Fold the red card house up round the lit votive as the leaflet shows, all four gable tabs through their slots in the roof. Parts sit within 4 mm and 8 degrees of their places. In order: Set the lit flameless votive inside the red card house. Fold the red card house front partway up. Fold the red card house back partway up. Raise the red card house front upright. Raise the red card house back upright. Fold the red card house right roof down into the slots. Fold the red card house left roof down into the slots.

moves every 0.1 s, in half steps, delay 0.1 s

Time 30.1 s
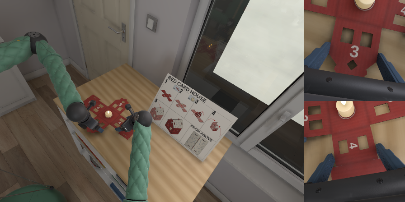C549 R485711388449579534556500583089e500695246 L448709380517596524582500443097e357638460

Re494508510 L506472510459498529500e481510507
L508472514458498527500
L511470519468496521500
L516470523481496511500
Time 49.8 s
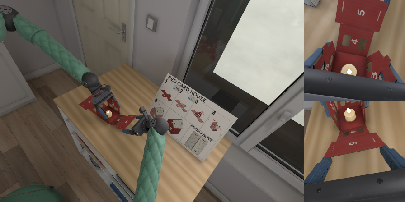C549 R495695380438566542556500583101e500693238 L471698397558571460444500417092e331612467

R446446535496500493500
R442456539497500495500
R442468539497500495500
R442480539497500495500
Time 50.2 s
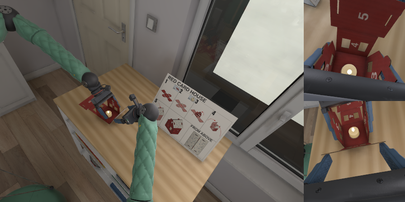C549 R483685388441570540556500583101e503688246 L471698397558571460444500417092e331612467

R448486534497500495500e493504551
R454494528
R462498523499500498500
R474500515499500498500
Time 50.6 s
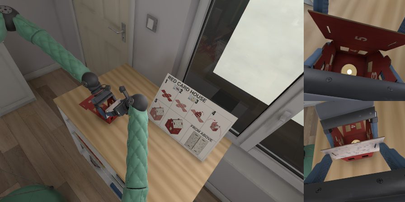C549 R473683396443572539556500583101e502688256 L471698397558571460444500417092e331612467

R484500508
R492498502
hold
hold
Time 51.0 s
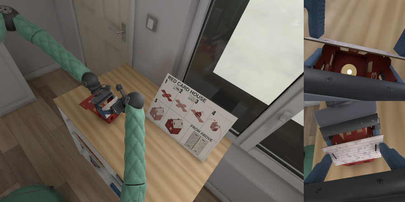C549 R470684398444573538556500583101e501688259 L471698397558571460444500417092e331612467

hold
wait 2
R500498496
hold
hold
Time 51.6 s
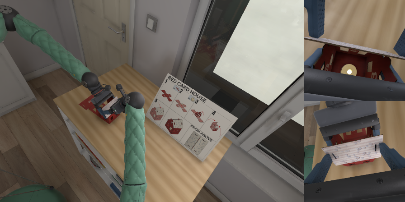C549 R470684397443573538556500583101e501688258 L471698397558571460444500417092e331612467

hold
R499498498
R496500500
R494500501
R492502502
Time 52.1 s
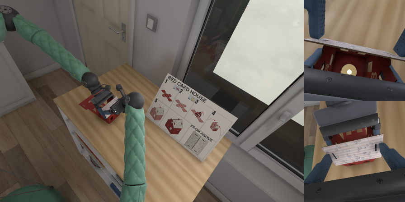C549 R469684398443573538556500583101e501689259 L471698397558571460444500417092e331612467

R492502502
R494504501
R494504501
R494506501
